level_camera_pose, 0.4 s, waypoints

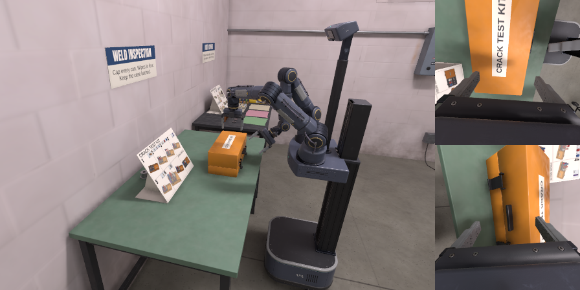R 268 651 1494, -78 62 -5, -62 -77 17, 110. L 104 521 1473, 0 100 0, 97 0 -25, 110. Base. Camera 804, 1 40 92, 100 -2 0
R567663624422562495438423517110 L526630618500600500597500475110 B500500500

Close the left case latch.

R576647646434575492425436520110
